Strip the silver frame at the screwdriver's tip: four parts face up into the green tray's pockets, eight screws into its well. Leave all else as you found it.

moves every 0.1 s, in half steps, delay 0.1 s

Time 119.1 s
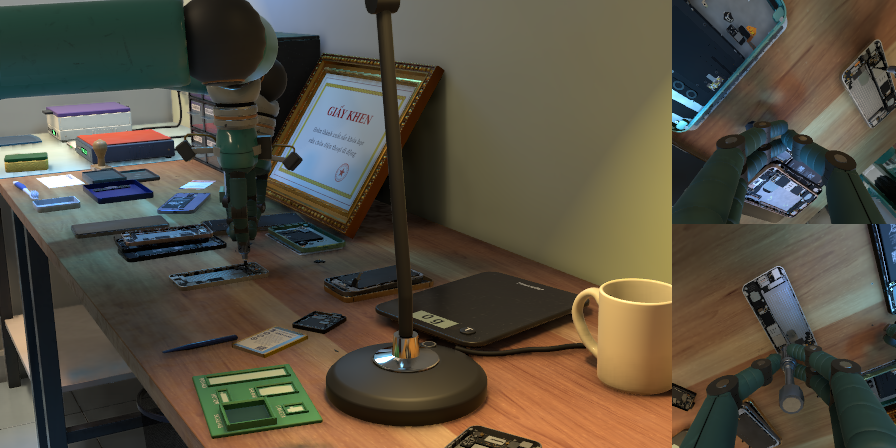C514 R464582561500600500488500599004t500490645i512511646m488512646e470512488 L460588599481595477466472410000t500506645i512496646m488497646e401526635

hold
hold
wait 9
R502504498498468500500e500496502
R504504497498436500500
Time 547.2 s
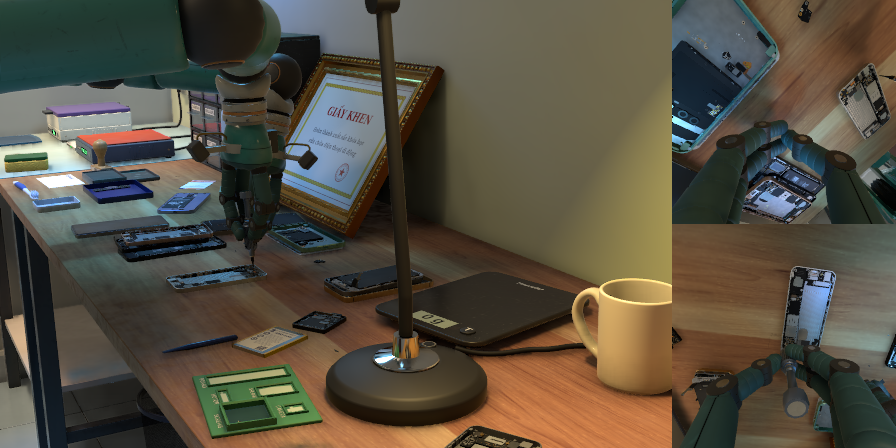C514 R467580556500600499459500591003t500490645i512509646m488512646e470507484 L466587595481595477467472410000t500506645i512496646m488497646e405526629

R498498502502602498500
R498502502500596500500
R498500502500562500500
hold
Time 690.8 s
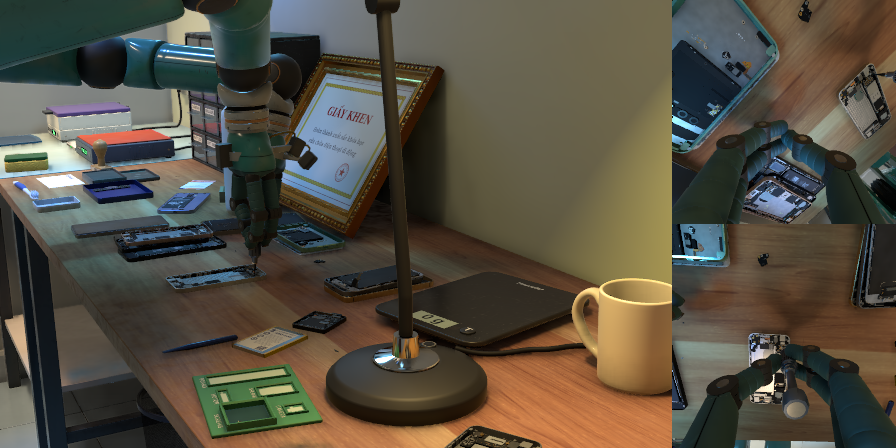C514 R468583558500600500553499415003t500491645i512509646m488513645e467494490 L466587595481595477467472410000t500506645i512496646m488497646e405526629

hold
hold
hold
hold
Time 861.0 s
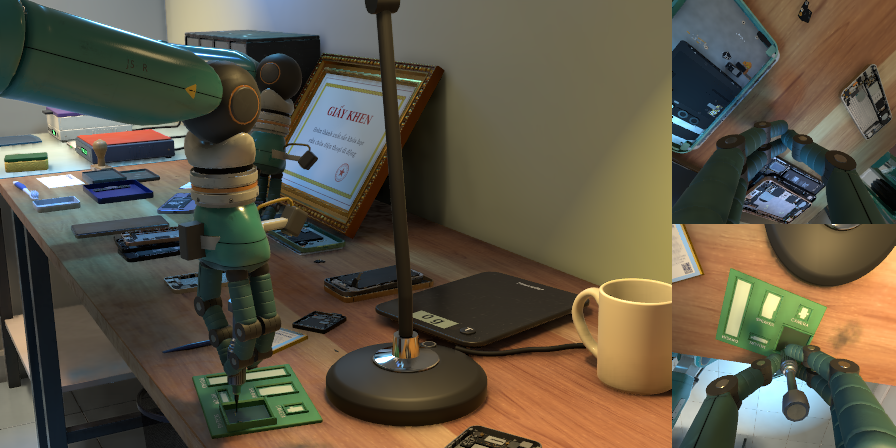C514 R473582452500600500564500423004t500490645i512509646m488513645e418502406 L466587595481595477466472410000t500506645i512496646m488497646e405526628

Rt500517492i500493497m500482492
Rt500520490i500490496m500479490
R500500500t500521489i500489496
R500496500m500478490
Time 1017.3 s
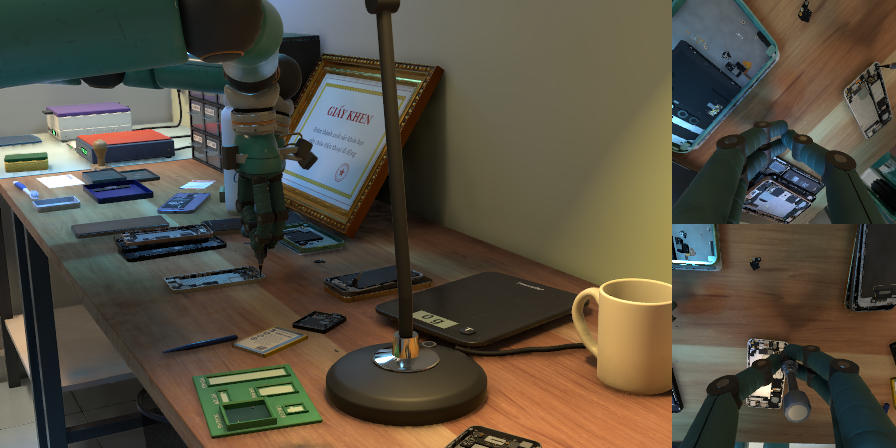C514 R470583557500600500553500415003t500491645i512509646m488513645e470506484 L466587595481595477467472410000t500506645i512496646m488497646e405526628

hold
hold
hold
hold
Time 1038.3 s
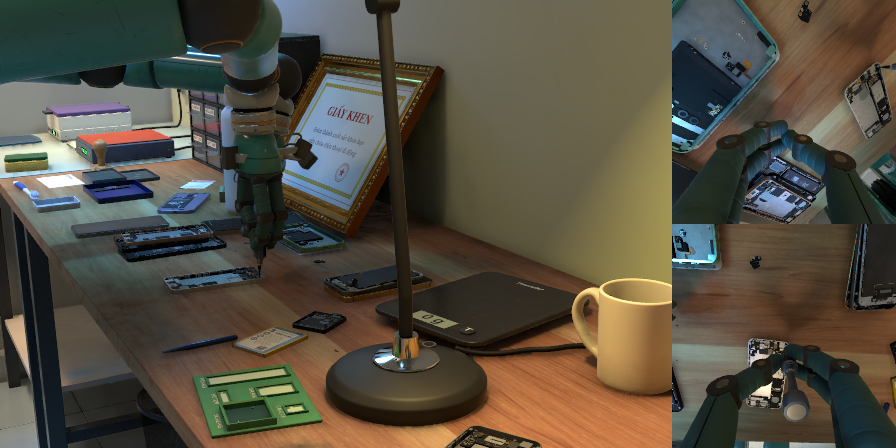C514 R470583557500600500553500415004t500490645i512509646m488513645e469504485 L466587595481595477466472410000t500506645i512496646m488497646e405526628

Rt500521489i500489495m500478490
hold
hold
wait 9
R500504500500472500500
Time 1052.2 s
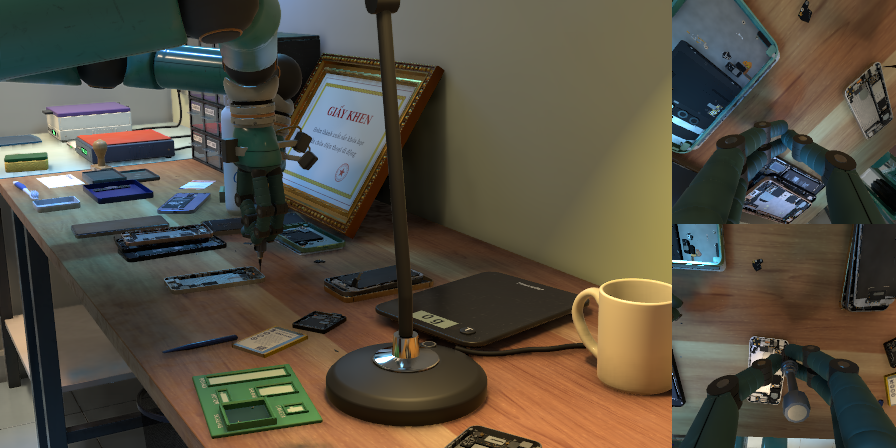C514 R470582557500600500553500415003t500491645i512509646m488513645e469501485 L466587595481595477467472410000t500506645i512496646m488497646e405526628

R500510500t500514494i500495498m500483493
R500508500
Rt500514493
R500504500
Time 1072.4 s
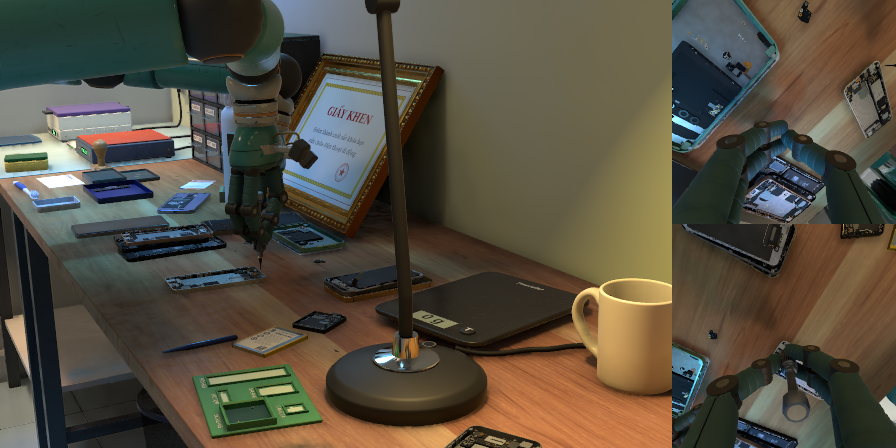C514 R471581555500600500433500426004t500490645i512509646m488513645e470506482 L466587595481595477467472410000t500506645i512496646m488497646e405526628

R500500498502604500500t500519490i500491496m500480491e500494498
R498498498502604500500t500521489i500489495m500478490
R496498499500604500500
R496500499500604500500e498490502
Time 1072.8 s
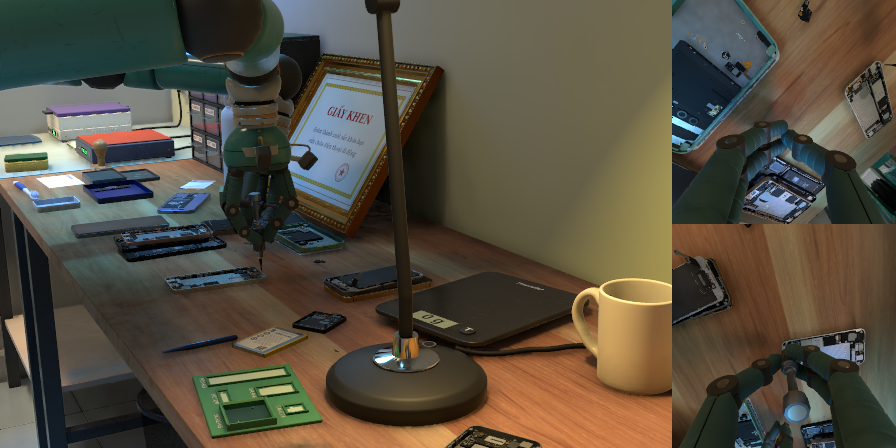C514 R471581555500600500400500493003t500491645i512509646m488513646e470505482 L466587595481595477466472410000t500506645i512496646m488497646e405526629

R498502498500604500500
R498500500500604500500
R496502501502604502500
R496498501502604500500e500494498
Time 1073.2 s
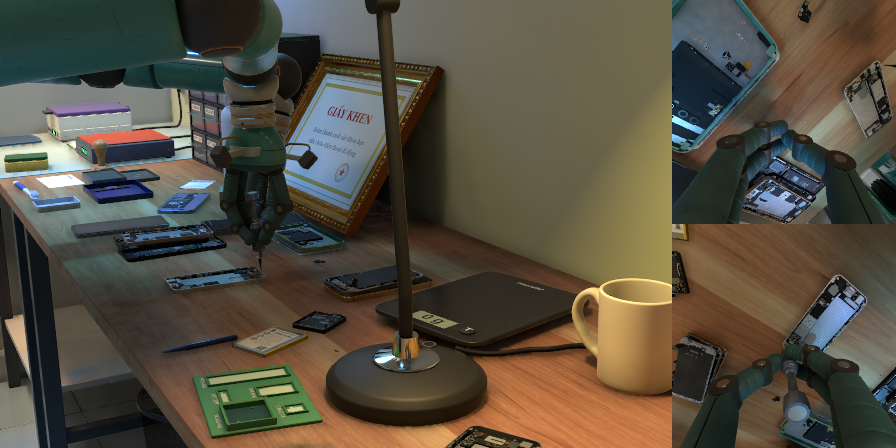C514 R470581555500600499423500564003t500491645i512509646m488513646e470505482 L466587595481595477467472410000t500506645i512496646m488497646e405526628

R496498501500604500500
R496498503500604500500e499490504
R499500504500604500500
R498500502500596500500
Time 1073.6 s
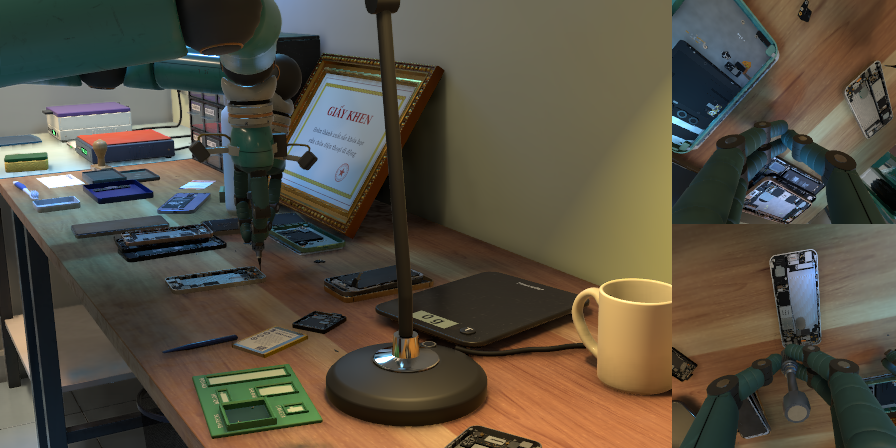C514 R469581555500600500489500599003t500491645i512509646m488513646e469503483 L466587595481595477466472410000t500506645i512496646m488497646e405526629

R498500500500562500500
R500500500
Rt500518490i500491496m500480490
Rt500514493i500494498m500483492
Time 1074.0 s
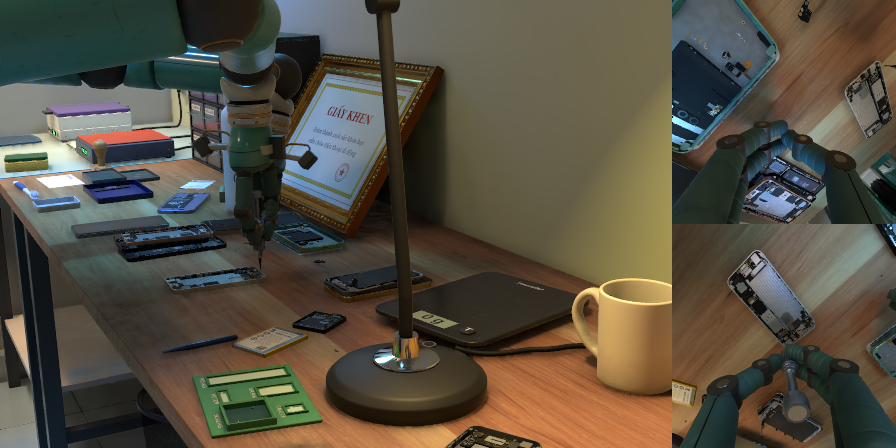C514 R469581555500600499526501597003t500491645i512509646m488513646e469503483 L466587595481595477466472410000t500506645i512496646m488497646e405526629

hold
hold
hold
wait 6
R500500502502544500500e498490502
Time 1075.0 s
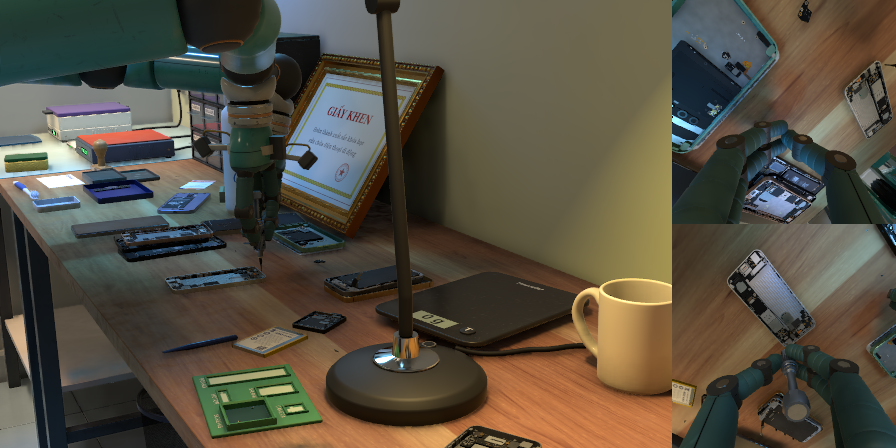C514 R469581555500600499526500597004t500490645i512509646m488513645e469503483 L466587595481595477466472410000t500506645i512496646m488497646e405526629

R499500504502588500500
R499498504500604500500t500515493i500493497m500482492
R501500504500604500500t500517491i500491496m500480491
R503500504502606500500t500520490i500489495m500479490e498490502
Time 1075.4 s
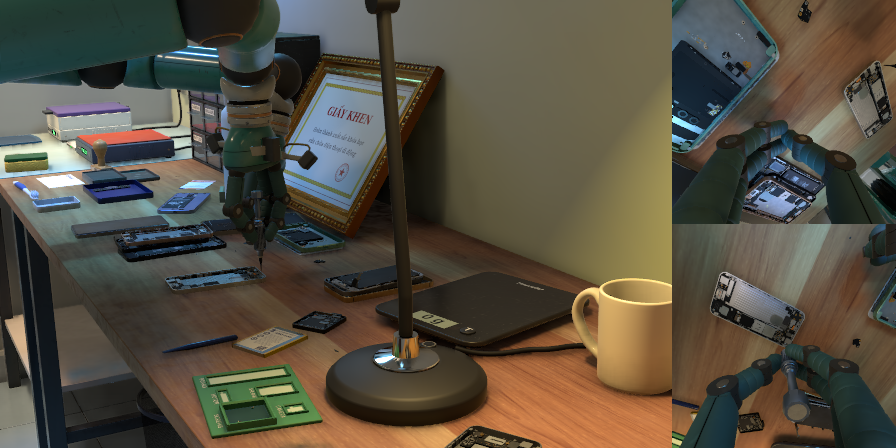C514 R469581556500600499576500565004t500490645i512509646m488513645e469502484 L466587595481595477467472410000t500506645i512496646m488497646e405526629

R502500502502606500500t500521489m500478490
R504498501500606500500
R504498501500606500500e499494504
R502500502502604500500
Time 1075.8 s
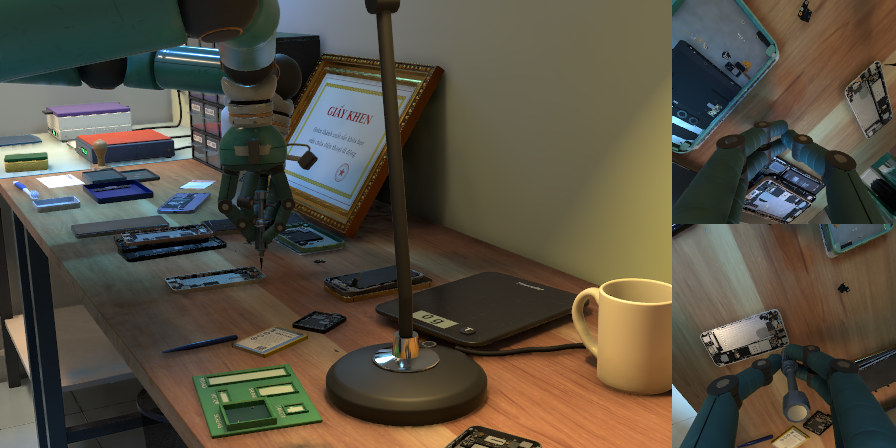C514 R470581556500600500600500503003t500491645i512509646m488513646e469501485 L466587595481595477466472410000t500506645i512496646m488497646e405526629

R502500502502606500500e498490502
R504502499500606500500
R504500499500598500500
R502504500500562500500e498494502
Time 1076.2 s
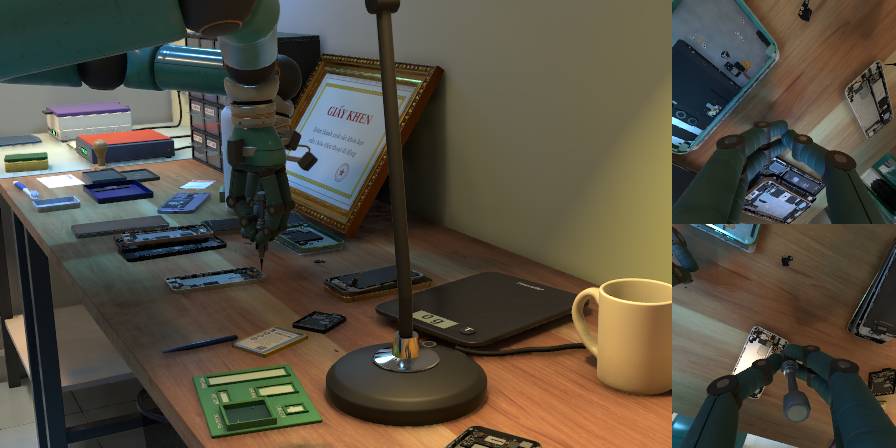C514 R471581556500600500573500432003t500491645i512509646m488513646e469499486 L466588595481595477467472410000t500506645i512496646m488497646e405527629

R500510498
R498512500t500518490i500491496m500480490
R498512500500500500500t500514494i500494498m500483493
R500506502
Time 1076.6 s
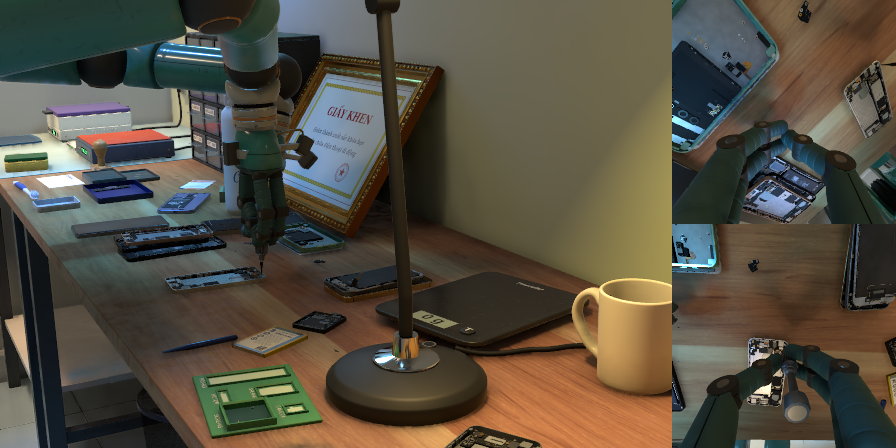C514 R470583556500600499552500415003t500491645i512509646m488513646e469499486 L466588595481595477467472410000t500506645i512496646m488497646e405526628

R500504500t500514493
R500504500
hold
R500504500t500516492i500492497m500481492
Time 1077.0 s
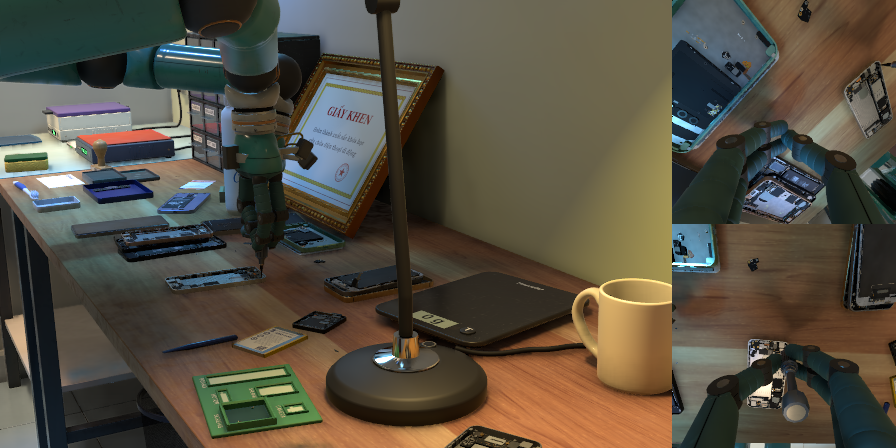C514 R471583556500600500552500415004t500490645i512509646m488513646e469499486 L466587595481595477466472410000t500506645i512496646m488497646e405526628

Rt500519490i500490495m500479490
Rt500521489i500489495m500478489
hold
hold
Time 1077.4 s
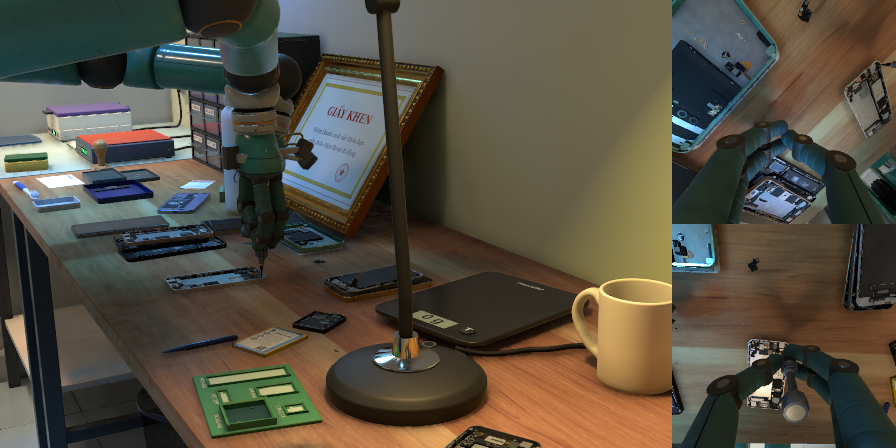C514 R471584557500600500552500415003t500491645i512509646m488513645e469500486 L466587595481595477466472410000t500506645i512496646m488497646e405526628

hold
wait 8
R500500498
R500498498
hold
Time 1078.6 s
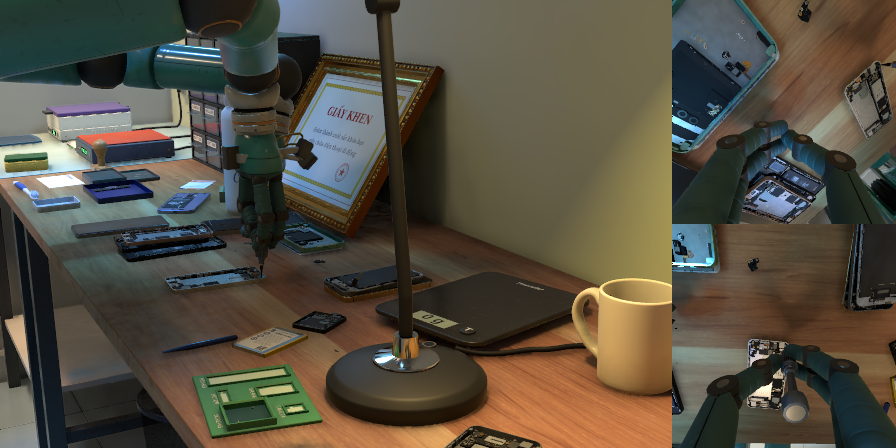C514 R470583556500600500552500415003t500491645i512509646m488513645e469499486 L466587595481595477467472410000t500506645i512496646m488497646e405526628

Rt500515492i500494497m500482492
R500500502t500514493i500495498m500483493
R500502502
R500504500
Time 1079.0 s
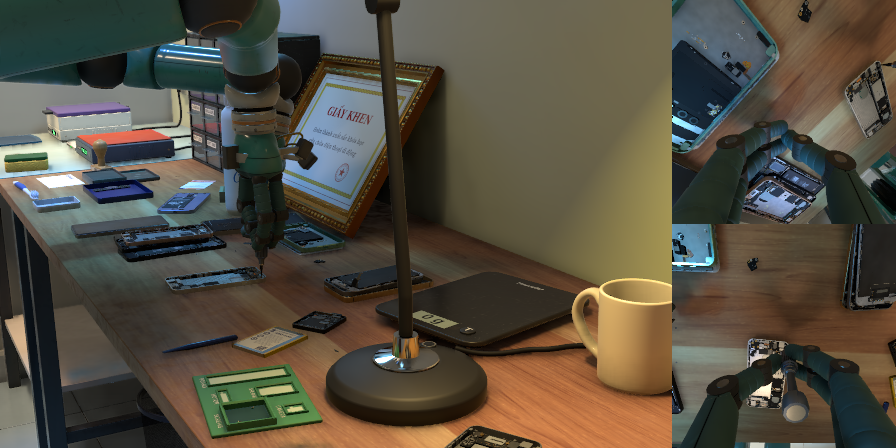C514 R471583556500600500552500415004t500490645i512509646m488513646e469499486 L466587595481595477466472410000t500506645i512496646m488497646e405526628

R500504500
Rt500515492i500493497m500482492
Rt500518491i500492497m500480491
Rt500520490i500490496m500479490
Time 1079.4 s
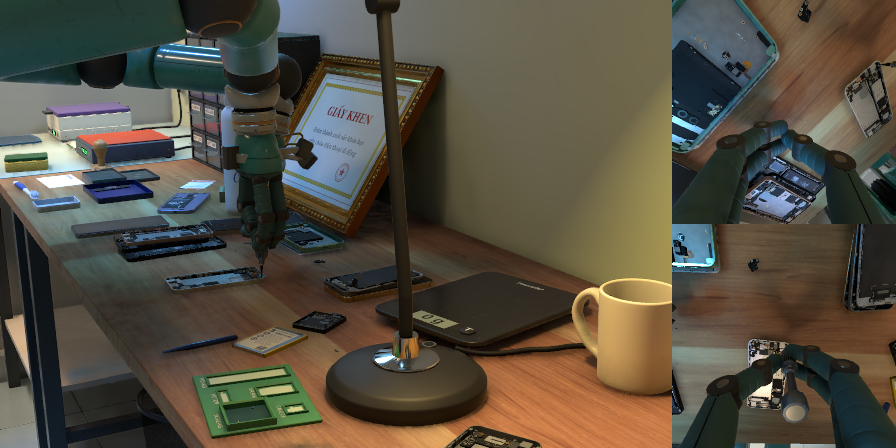C514 R471583557500600500552500415004t500490645i512509646m488513645e469500486 L466587595481595477466472410000t500506645i512496646m488497646e405526628

Rt500521489i500489496m500478490
hold
Ri500489495
hold
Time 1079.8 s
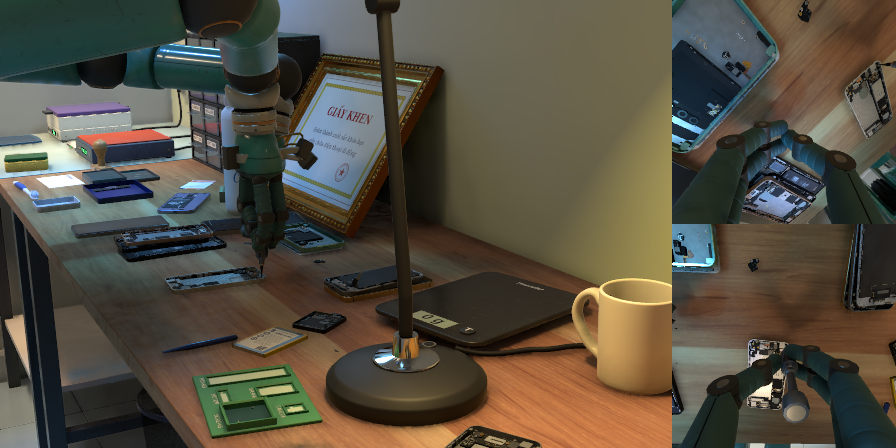C514 R471584557500600500552500415003t500491645i512509646m488513645e469500486 L466587595481595477467472410000t500506645i512496646m488497646e405526628

hold
hold
hold
hold
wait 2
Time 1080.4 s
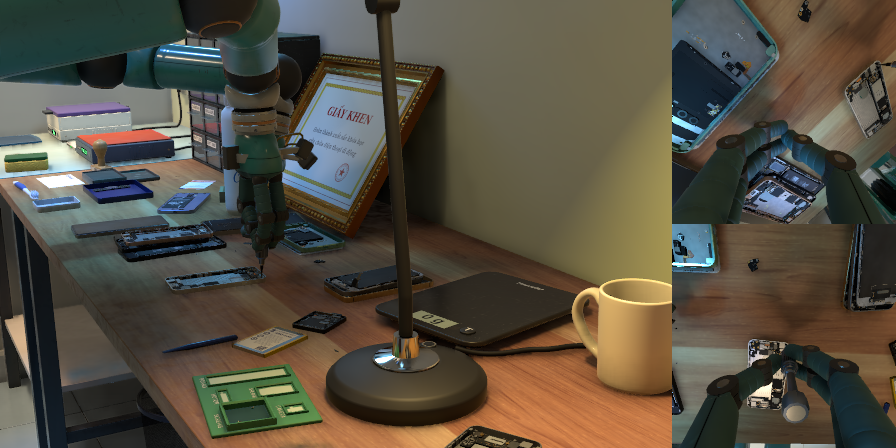C514 R471584557500600500552500415003t500491645i512509646m488513645e469500486 L466587595481595477466472410000t500506645i512496646m488497646e405526628

R500502498
R500498498
hold
Rt500518491i500492497m500480491
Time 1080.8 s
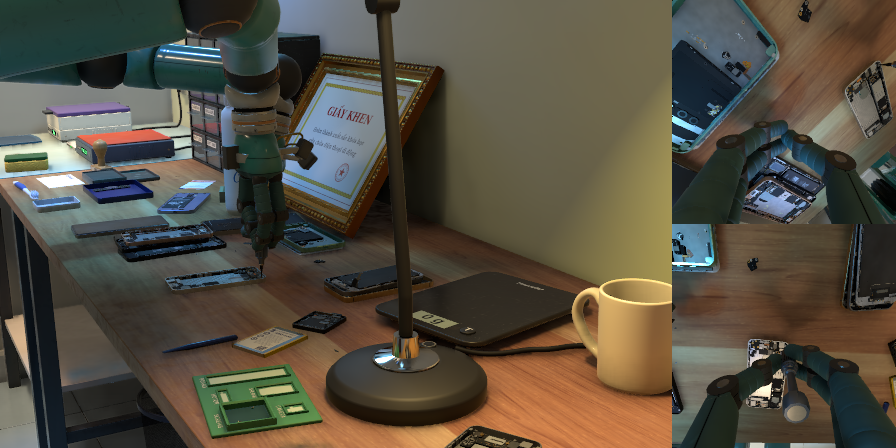C514 R471583556500600500552499415003t500491645i512509646m488513646e469500486 L466587595481595477467472410000t500506645i512496646m488497646e405526628

Rt500514493i500495498m500483492
R500502500
R500504500
R500506500
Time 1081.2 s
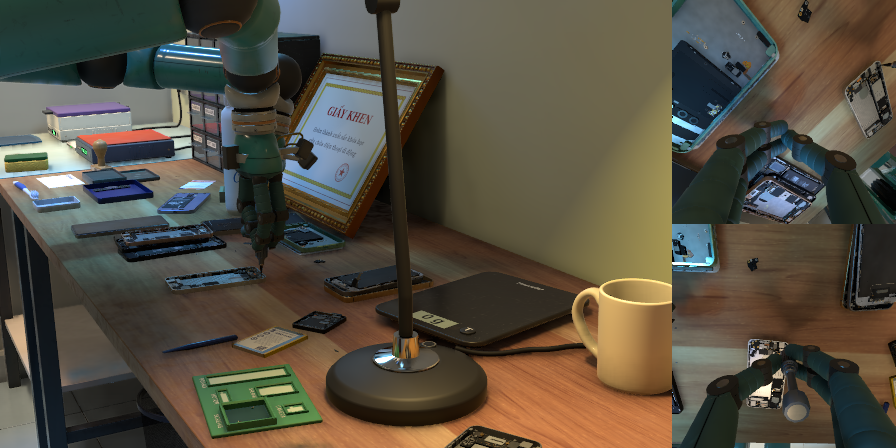C514 R471583556500600500552500415004t500490645i512509646m488513645e469500486 L466587595481595477466472410000t500506645i512496646m488497646e405526628

Rt500515492i500493497m500482492
Rt500518491i500492496m500481491
Rt500520490i500490496m500479491
Rt500521489i500489496m500478490
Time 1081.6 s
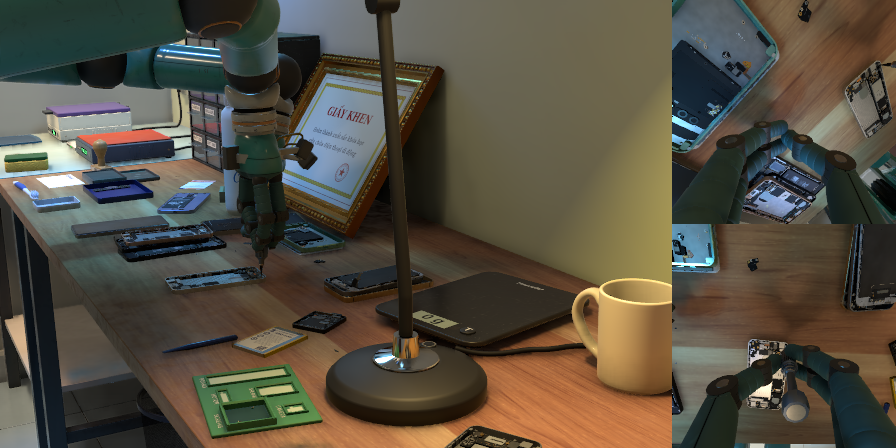C514 R471584556500600500552500415003t500490645i512509646m488513645e469500486 L466587595481595477467472410000t500506645i512496646m488497646e405526628

hold
hold
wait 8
R498500500
R498498500
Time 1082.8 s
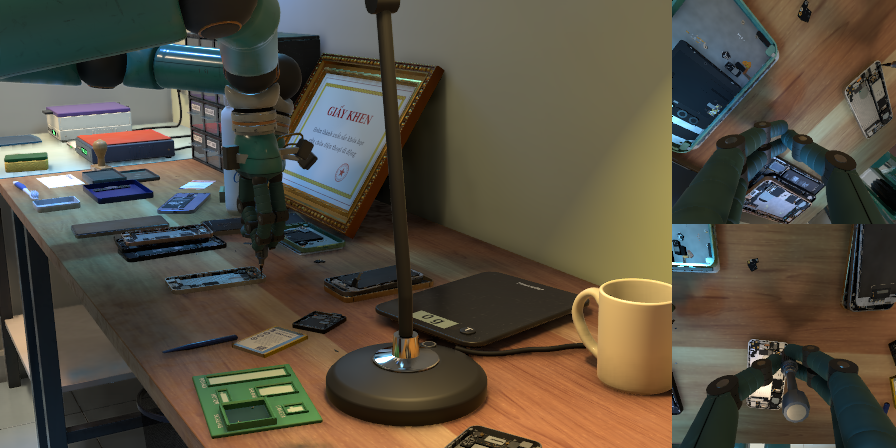C514 R471584556500600500552500415003t500491645i512509646m488513645e469500486 L466587595481595477466472410000t500506645i512496646m488497646e405526628

R500498500
R500498500t500515493i500494497m500482492
R500500500t500514494m500483493
R500502500
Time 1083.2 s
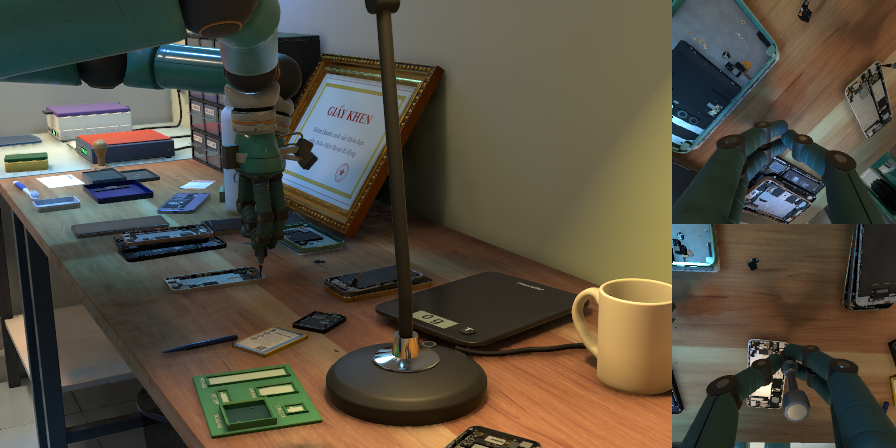C514 R470583556500600500552500415004t500490645i512509646m488513645e469500486 L466587595481595477466472410000t500506645i512496646m488497646e405526628

R500504500t500515493i500494498
R500504500
hold
Rt500517492i500493497m500482492
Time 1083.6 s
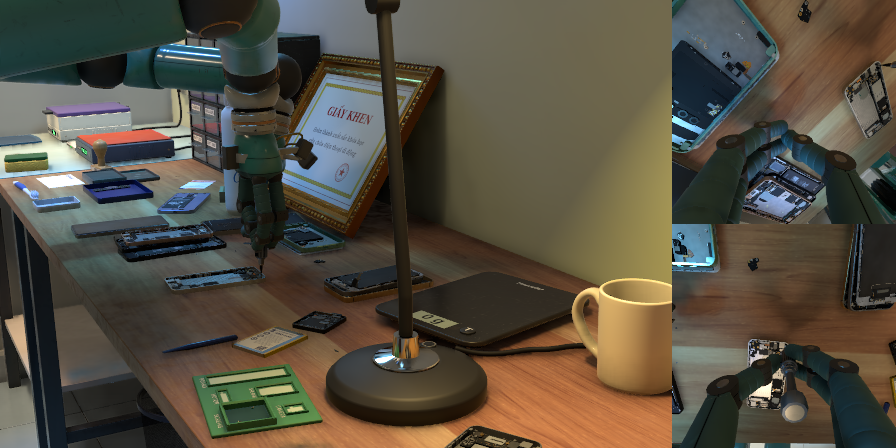C514 R470583556500600500552500415004t500490645i512509646m488513645e469500486 L466587595481595477466472410000t500506645i512496646m488497646e405526628

Rt500519490i500491496m500480491
Rt500521489i500489495m500478490
hold
hold
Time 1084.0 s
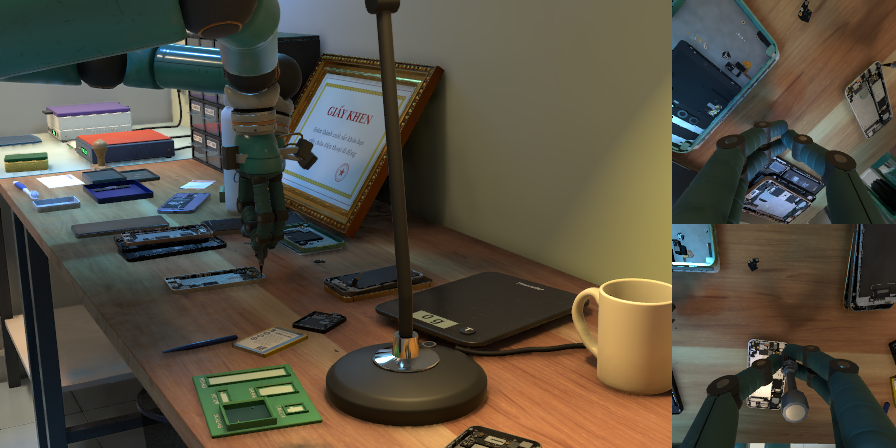C514 R470583556500600500552500415003t500491645i512509646m488513645e469500486 L466587595481595477467472410000t500506645i512496646m488497646e405526628

hold
hold
hold
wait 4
R500498500
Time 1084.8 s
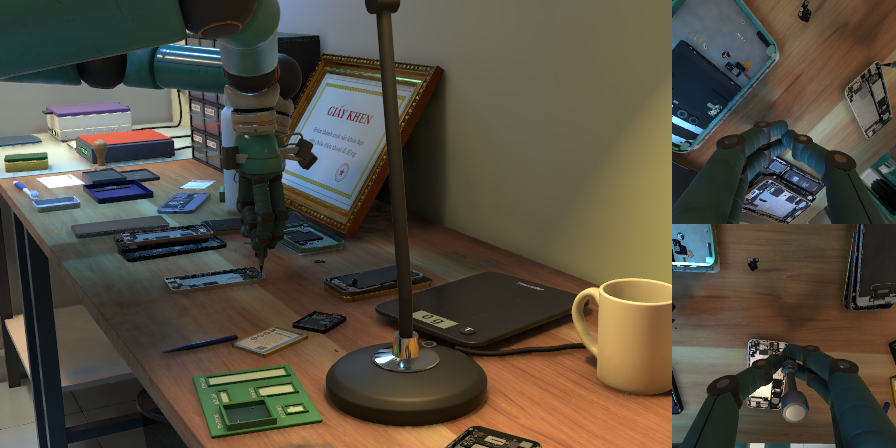C514 R470583556500600500552500415003t500491645i512509646m488513645e469500486 L466587595481595477466472410000t500506645i512496646m488497646e405526628

R500494500
Rt500518490i500491496m500480491
Rt500514493i500495498m500483493
R498500500
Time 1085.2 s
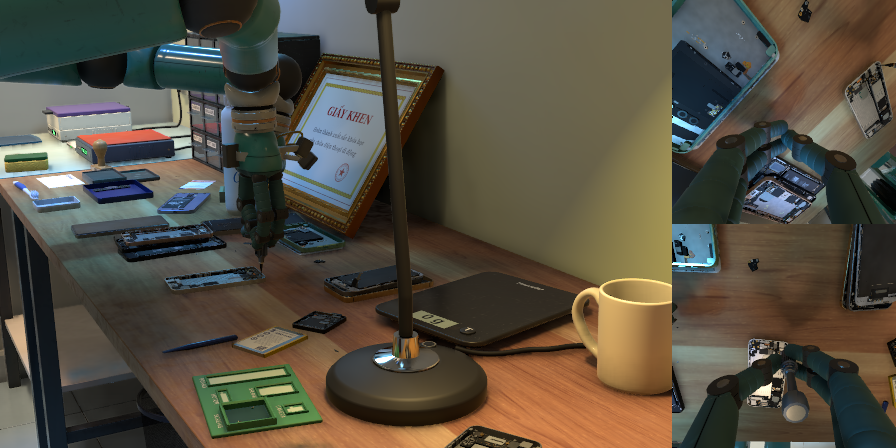C514 R470583556500600500552500415004t500490645i512509646m488513646e469499486 L466587595481595477466472410000t500506645i512496646m488497646e405526628

hold
hold
R500502500
R500504500
R500506500
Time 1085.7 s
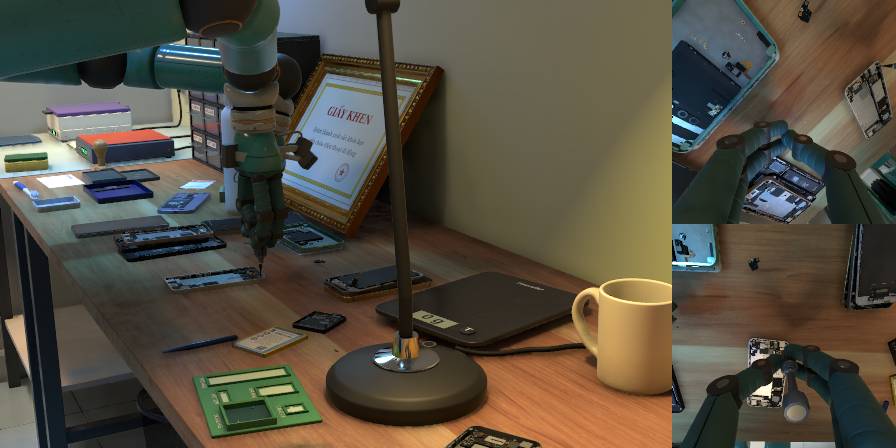C514 R470583556500600500552500415004t500490645i512509646m488513646e469499486 L466587595481595477466472410000t500506645i512496646m488497646e405526628

hold
R500504498
hold
Rt500515492i500493497m500482492
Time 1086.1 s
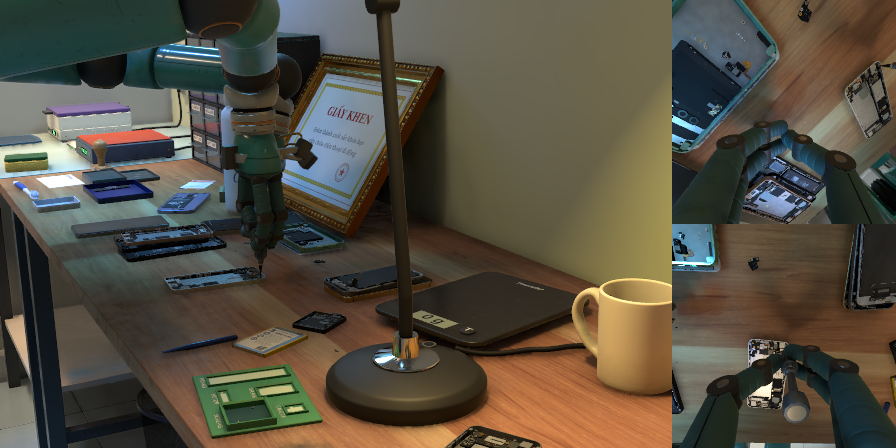C514 R470583556500600500552500415004t500490645i512509646m488513646e469500486 L466587595481595477467472410000t500506645i512496646m488497646e405526628

Rt500518491i500491496m500480491
Rt500520490i500490496m500479490
Rt500521489i500489495m500478489
hold
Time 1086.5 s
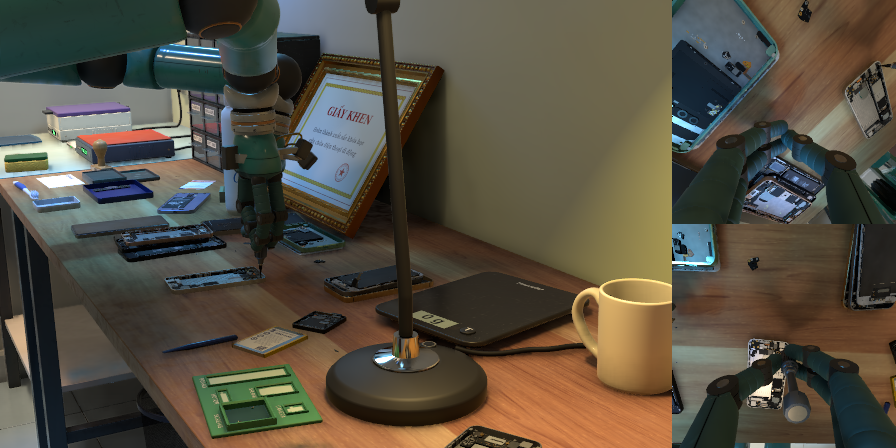C514 R470583556500600500552500415003t500491645i512509646m488513646e469500486 L466587595481595477467472410000t500506645i512496646m488497646e405526628

hold
hold
hold
hold
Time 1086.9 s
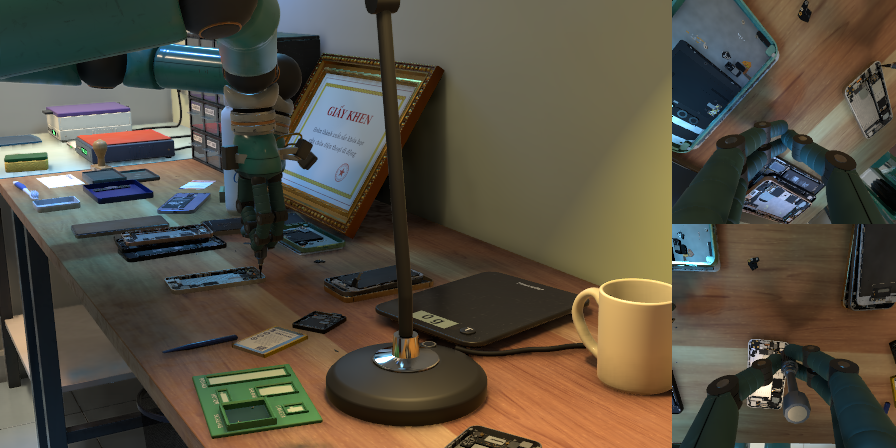C514 R470584556500600500552500415003t500491645i512509646m488513645e469500486 L466587595481595477466472410000t500506645i512496646m488497646e405526628

hold
hold
hold
hold
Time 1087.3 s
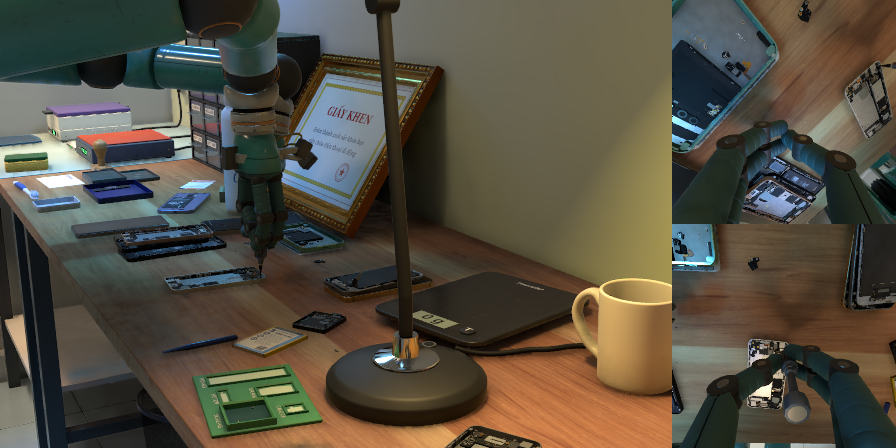C514 R470584556500600500552500415003t500491645i512509646m488513645e469500486 L466587595481595477466472410000t500506645i512496646m488497646e405526628

R500500500
R500498500
Rt500518491i500491497m500480491
Rt500514493i500495498m500483493
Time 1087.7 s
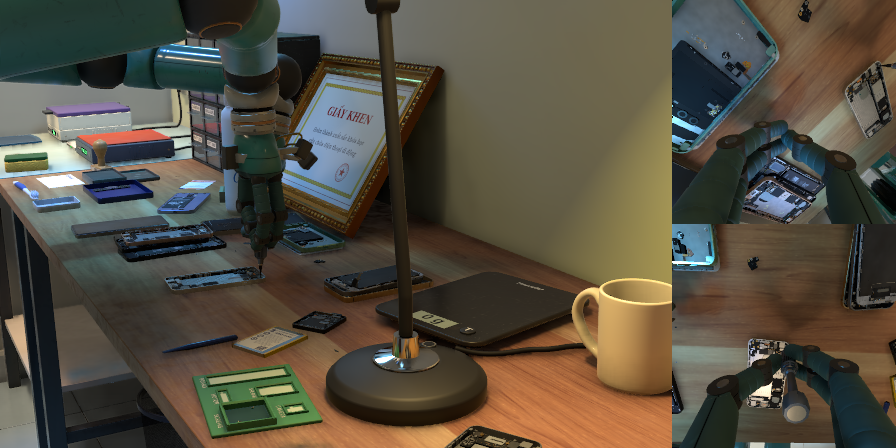C514 R470583556500600500552500415003t500491645i512509646m488513645e469500486 L466587595481595477467472410000t500506645i512496646m488497646e405526628

R498500498
R500502498
R500504500
R500504500
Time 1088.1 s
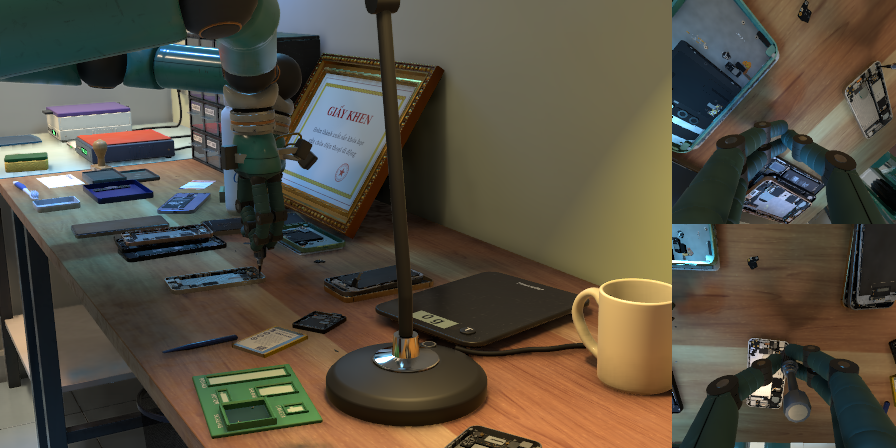C514 R470583556500600500552500415004t500490645i512509646m488513646e469500486 L466587595481595477466472410000t500506645i512496646m488497646e405526628

R500504500t500515493i500493497m500482492
Rt500518491i500491496m500480491
Rt500520490i500490496m500479490
Rt500521489i500489495m500478489
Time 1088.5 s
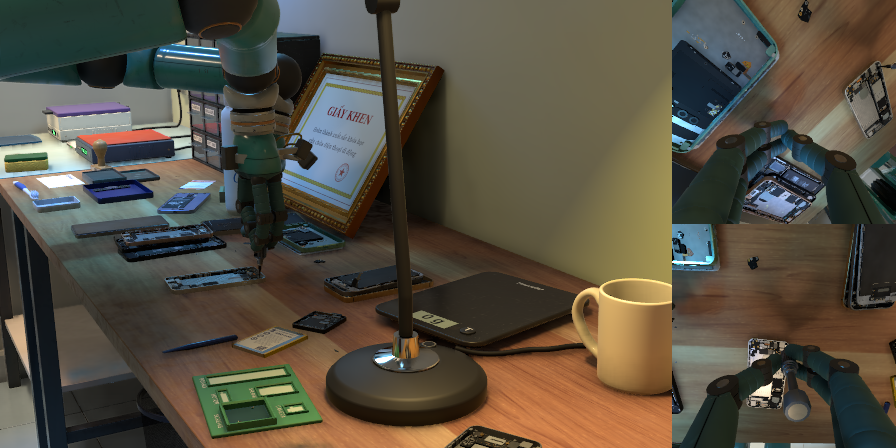C514 R470584556500600500552500415003t500491645i512509646m488513646e469500486 L466587595481595477467472410000t500506645i512496646m488497646e405526628

hold
hold
hold
hold
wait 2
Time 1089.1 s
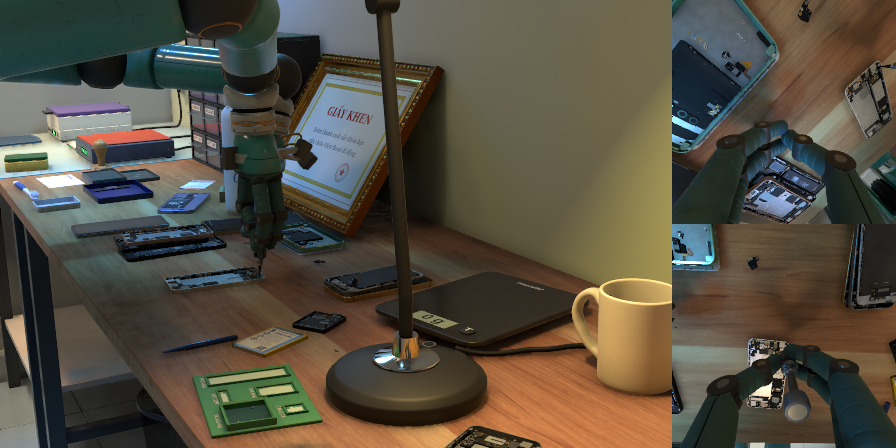C514 R470584556500600500552500415003t500491645i512509646m488513645e469500486 L466587595481595477466472410000t500506645i512496646m488497646e405526628

hold
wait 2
R500500500
R500498500
Rt500518491i500491497m500480491
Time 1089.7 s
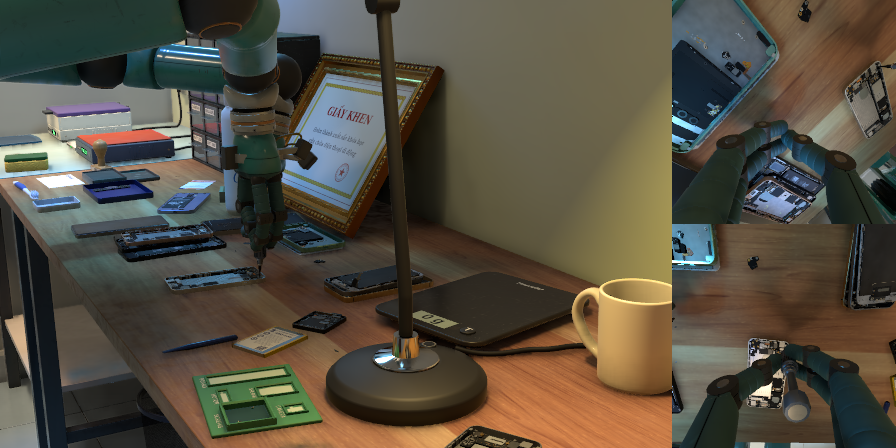C514 R470583556500600500552500415003t500491645i512509646m488513645e469500486 L466587595481595477467472410000t500506645i512496646m488497646e405526628

Rt500514493i500495498m500483493
R500500500
R500502500
R500504500
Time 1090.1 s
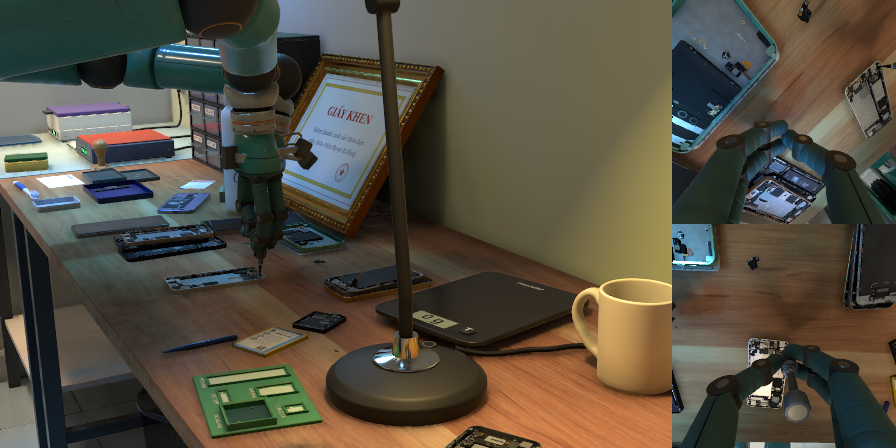C514 R470583556500600500552500415004t500490645i512509646m488513646e469500486 L466587595481595477466472410000t500506645i512496646m488497646e405526628

R500504500
Rt500515493i500493497m500482492
Rt500517491i500491496m500480491
Rt500520490i500490496m500479490
